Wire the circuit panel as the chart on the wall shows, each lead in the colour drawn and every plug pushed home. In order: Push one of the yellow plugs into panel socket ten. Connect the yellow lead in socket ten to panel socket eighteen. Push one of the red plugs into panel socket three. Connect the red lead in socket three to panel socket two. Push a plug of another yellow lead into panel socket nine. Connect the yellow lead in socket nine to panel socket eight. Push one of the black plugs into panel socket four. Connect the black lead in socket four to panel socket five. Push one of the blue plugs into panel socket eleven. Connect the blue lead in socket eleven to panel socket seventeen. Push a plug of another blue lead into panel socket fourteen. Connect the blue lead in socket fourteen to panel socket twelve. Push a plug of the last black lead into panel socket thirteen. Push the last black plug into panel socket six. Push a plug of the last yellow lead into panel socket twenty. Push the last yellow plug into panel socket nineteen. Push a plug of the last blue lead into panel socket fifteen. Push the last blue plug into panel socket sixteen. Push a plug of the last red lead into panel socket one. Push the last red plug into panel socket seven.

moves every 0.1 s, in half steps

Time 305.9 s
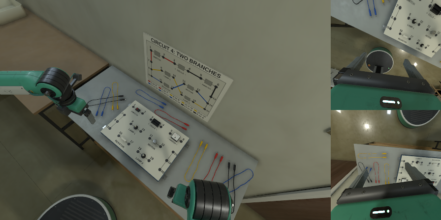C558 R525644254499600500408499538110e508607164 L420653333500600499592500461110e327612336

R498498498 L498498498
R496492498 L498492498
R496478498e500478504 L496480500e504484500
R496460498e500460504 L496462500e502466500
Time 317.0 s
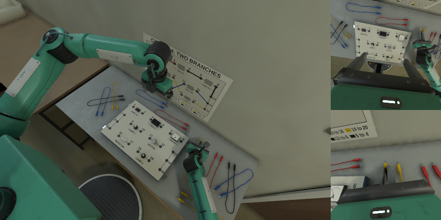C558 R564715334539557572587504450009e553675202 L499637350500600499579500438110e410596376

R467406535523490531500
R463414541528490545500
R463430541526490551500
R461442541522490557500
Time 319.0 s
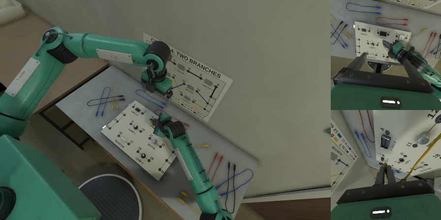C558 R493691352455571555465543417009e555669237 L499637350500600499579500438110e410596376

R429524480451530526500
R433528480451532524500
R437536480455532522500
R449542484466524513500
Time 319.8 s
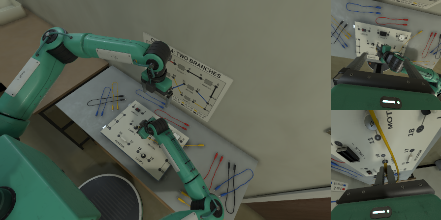C558 R476704347454581536439500421009e549674249 L499637350500600499579500438110e410596376

hold
hold
hold
hold
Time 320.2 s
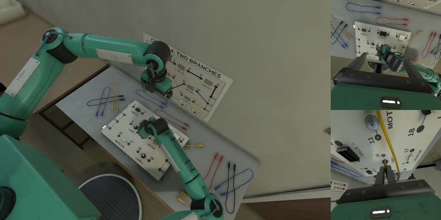C558 R476703347454581536439500421009e549674249 L499637350500600499579500438110e410596376

hold
hold
hold
R500500500
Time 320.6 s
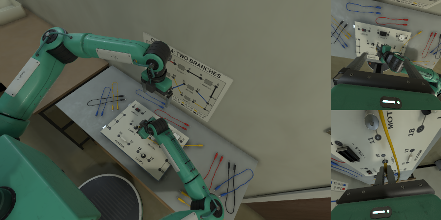C558 R476703347454581536439500421009e549674249 L499637350500600499579500438110e410596376

R502510500502500502500
R506520502
R504522500
R500518500
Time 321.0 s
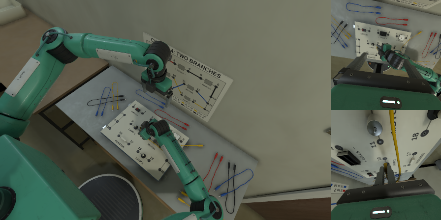C558 R478707348453581536439500421009e548676247 L499637350500600499579500438110e410596376

R496514500
R492508504
R490504506
R492504504
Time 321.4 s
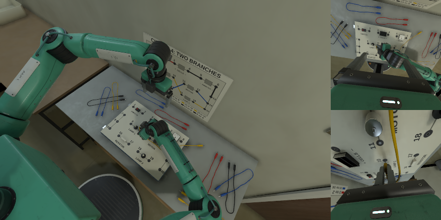C558 R476709349453581536439500421009e547677248 L499637350500600499579500438110e410596376

R496504500
R500506498
hold
R500502498
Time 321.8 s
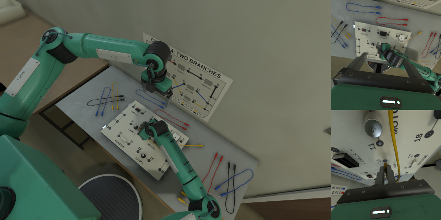C558 R476710349453580537439500421009e547678248 L499637350500600499579500438110e410596376

hold
hold
R500508498502502502500e502500494
R500516498504502504500
R498520498502500502500
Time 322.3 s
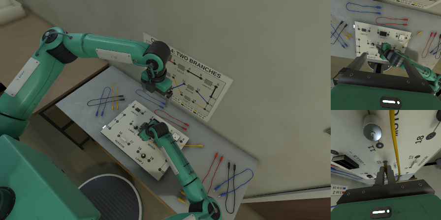C558 R476711349452578539438501421009e548678246 L499637350500600499579500438110e410596376

R498518500
R498520500
R496522500496500496500
hold
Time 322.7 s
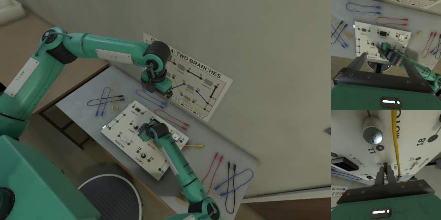C558 R476713349452579538439501421010e547679246 L499637350500600500579500438110e410596376

hold
R498506498500500500500
R500498498
R500496498500500500500
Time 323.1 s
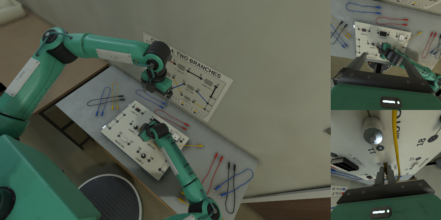C558 R477713349451578539439501421010e547679246 L499637350500600499579500438110e410596376

hold
hold
R500496498500500500512
R500498496
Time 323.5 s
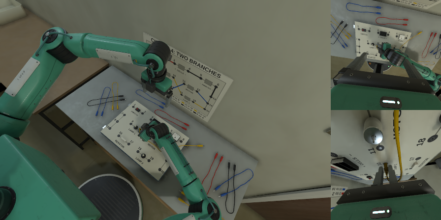C558 R477713349451578538439500421022e547679246 L499637350500600499579500438110e410596376

hold
hold
hold
hold
hold
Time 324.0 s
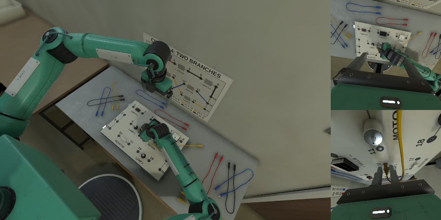C558 R477713348451578538439500421022e547679245 L499637350500600499579500438110e410596376

R518480487498500500500
R539464477494500500500
R571456464486502498500
R593458457478500499500
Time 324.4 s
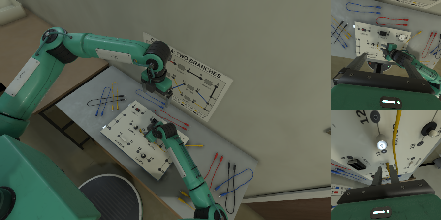C558 R488706343452581533438495422022e551674241 L499637350500600499579500438110e410596376

R607460456474496493500
R609468456471492483523
R605472461471486471500
R603474463471480463500
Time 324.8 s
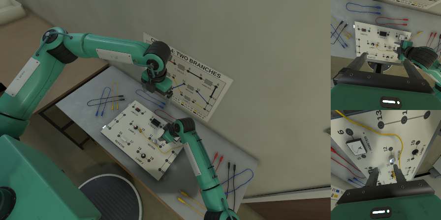C558 R510700334462592513443488419045e557663238 L499637350500600499579500438110e410596376

R597476469473472459500e513434530
R595478471475468457500
R591478475481464457500
R587480479484462454500
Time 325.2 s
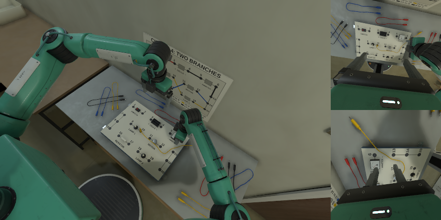C558 R530696328490599493460490409045e559651242 L499637350500600499579500438110e410596376

R588484485490460454500
R586486489494460454500
R588488491498462452500
R584490495500464450500
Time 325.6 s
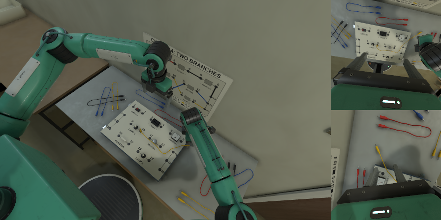C558 R549693326526596492484496401045e561643241 L499637350500600499579500438110e410596376

R574502502502466450500
R564514506504468448500
R550542506502472450500
R540564507502478454500e496518506
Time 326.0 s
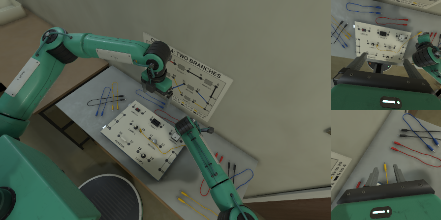C558 R562699327559581502505500400045e562642239 L499637350500600499579500438110e410596376

R530572505501486468500
R522560501501494484500
R510536498
hold
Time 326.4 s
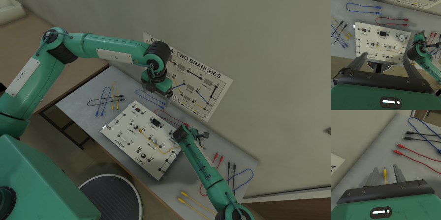C558 R566710327567574505509500400045e561646239 L499637350500600499579500438110e410596376

R496500500
R496498500
R496500500500500500480
R494510504500500502500
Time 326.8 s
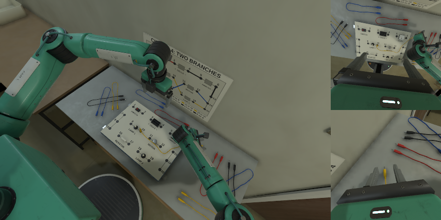C558 R566711327567574506509500400032e561647239 L499637350500600499579500438110e410596376

R488524508500500504500
R486534510500502506500
R486540510500502506500
R490534506
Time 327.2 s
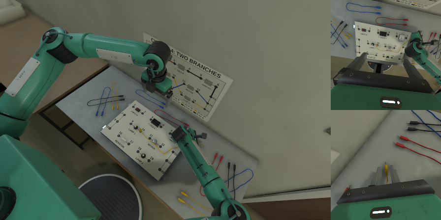C558 R564718330564577505508500400025e559650242 L499637350500600499579500438110e410596376

R494524502
R498518500
R498514500
hold
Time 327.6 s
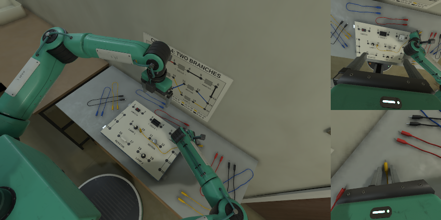C558 R564722330564577505508500400025e559653243 L499637350500600499579500438110e410596376

hold
R498498498500500500475
hold
hold
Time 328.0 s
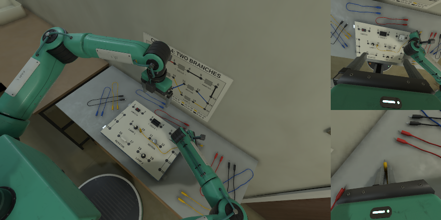C558 R564723330564577505508500400010e559653243 L499637350500600499579500438110e410596376

hold
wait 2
R480478497
R458454493
R436434492502500504500
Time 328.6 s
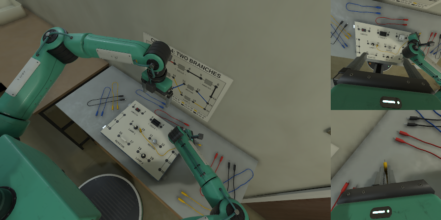C558 R558717329563577505508500400010e559652243 L499637350500600499579500438110e410596376

R418424489500500512500e502474510
R408426487501502522500e502472510
R402432487499502530500
R397442485499502538500
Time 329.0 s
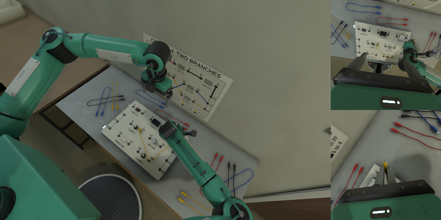C558 R539702326550587506507502400010e560647244 L499637350500600499579500438110e410596376

R391448486499502544500
R391458486500504546500
R387466486500504548500
R385474484500504550500
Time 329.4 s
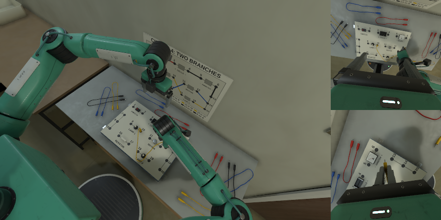C558 R517694323519598505504505400010e559647244 L499637350500600499579500438110e410596376

R385480484500502550500
R383488484498502552500
R387494486498504554500
R394502488498504556500
